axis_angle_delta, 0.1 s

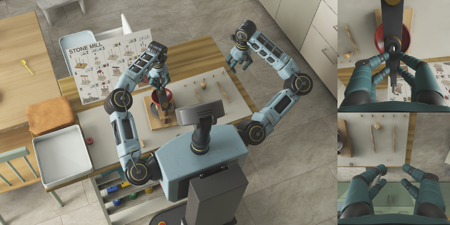R 409 -357 297, 0 0 -100, 1 -100 0, 34, tips 18 -25 131, 19 25 131, -19 24 131, -19 -25 131. L 521 -21 202, -1 -2 -100, 15 99 -2, 10, tips 18 12 131, 19 -15 131, -19 -14 130, -19 13 130. Base. Camera -532 362 1649, 51 -21 -83, -37 -93 1

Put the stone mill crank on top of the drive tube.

right position: 0.0 0.0 0.0; gripper: 3.4; thumb: 0.0 -0.1 -0.1; index: 0.0 0.0 0.0; middle: 0.0 -0.1 0.0; ring: 0.0 0.0 0.0
left position: 0.0 0.0 0.0; gripper: 1.5; thumb: 0.0 0.3 0.0; index: 0.0 -0.3 0.0; middle: 0.0 -0.3 0.0; ring: 0.0 0.3 0.0
base: 0.0 0.0 0.0
